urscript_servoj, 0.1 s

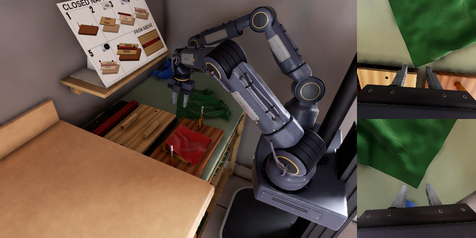R joints -9 46 -17 71 -5 48 -147, 638 -238 63, 25 4 -97, 54 82 18, 42. L joints -21 55 12 68 -31 68 -49, 554 -18 77, 5 0 -100, -100 3 -5, 43. Torso joints 438. Base. Camera 161 797 680, 35 -71 -61, -89 -45 1
servoj([-0.1490, 0.8026, -0.3037, 1.2434, -0.0922, 0.8412, -2.5711]) # right
rq_move(158) # right
servoj([-0.3597, 0.9546, 0.2059, 1.1902, -0.5425, 1.1868, -0.8633]) # left
rq_move(156) # left
set_torso([0.438])
set_base([0.000, 0.000, 0.0000])

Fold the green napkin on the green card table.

servoj([-0.1340, 0.8189, -0.2937, 1.2175, -0.0909, 0.8327, -2.5864]) # right
servoj([-0.3680, 0.9733, 0.2028, 1.1801, -0.5462, 1.1805, -0.8547]) # left
set_base([0.000, 0.000, -0.0001])
